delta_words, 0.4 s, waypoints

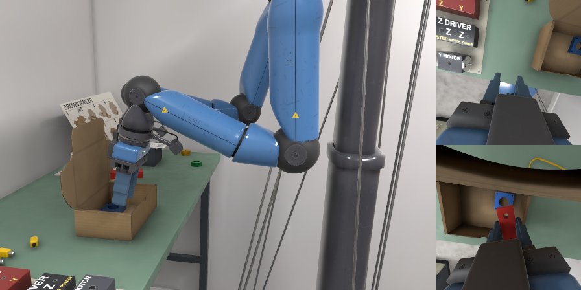R -253 356 1084, -13 99 -2, -19 0 98, 31. L -194 317 800, -21 98 2, 13 0 99, 35. Base. Camera 478, 1 24 97, 100 -3 0

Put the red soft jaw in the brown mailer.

R left 20 near 100 cw 15 close 31 L up 1 near 1 tipleft 1 B500500500
